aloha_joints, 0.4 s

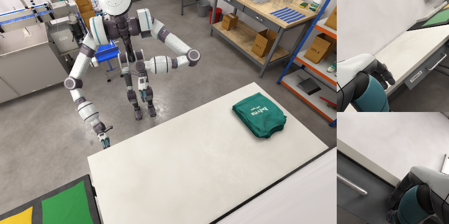R joints 59 45 -72 68 -99 -44 164, 854 -326 724, 85 18 -49, 48 11 87, 8, tips 21 45 153, 30 73 155, 5 74 155. L joints 85 43 -89 139 11 -95 89, 553 44 934, 26 0 -97, -97 3 -26, 70, tips 21 -13 153, 30 -103 155, 5 -103 154. Torso joints 478. Base. Camera 1588 60 2094, -58 10 -81, 24 97 -5
[1.483, 0.749, -1.550, 2.428, 0.186, -1.662, 1.550, 0.58, 0.021, -0.013, 0.153, 0.030, -0.103, 0.155, 0.005, -0.103, 0.154, 1.022, 0.785, -1.259, 1.186, -1.735, -0.760, 2.858, 0.07, 0.021, 0.045, 0.153, 0.030, 0.073, 0.155, 0.005, 0.074, 0.155, 0.478, 0.000, 0.000, 0.000]

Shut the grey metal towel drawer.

[1.483, 0.749, -1.550, 2.427, 0.187, -1.662, 1.550, 0.59, 0.021, -0.013, 0.153, 0.030, -0.103, 0.155, 0.006, -0.103, 0.154, 0.961, 0.888, -1.229, 1.351, -1.654, -0.717, 2.766, 0.35, 0.021, 0.026, 0.153, 0.030, 0.089, 0.154, 0.006, 0.092, 0.154, 0.478, 0.000, 0.000, 0.000]
